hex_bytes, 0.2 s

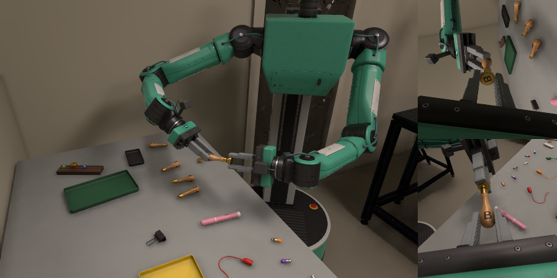R -3 479 790, 74 50 -44, -42 -16 -89, 23. L 72 479 756, -91 10 41, -5 94 -34, 24. Camera 642, 0 47 88, 100 0 0

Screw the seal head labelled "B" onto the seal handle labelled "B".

800800800800800800FFC8008017F880F7FDD4EE05
